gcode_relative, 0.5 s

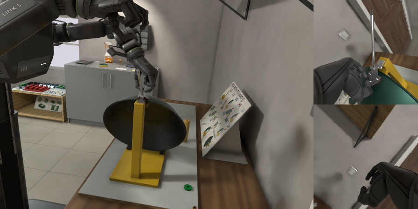R 601 -283 508, 64 0 -77, 77 0 64, 10, tips 14 23 90, 14 56 92, 5 36 62, -9 34 55, -18 33 50. L 588 -87 313, 4 -2 -100, -91 42 -4, 2, tips 14 -28 91, 16 -48 92, 6 -38 55, -8 -35 48, -18 -35 44. Base. Camera 728 -833 538, -12 94 -33, 98 15 8

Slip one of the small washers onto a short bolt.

T2 G91 G1 X0.4 Y1.4 Z0.1 A0.0 B0.0 C0.0 S0.3
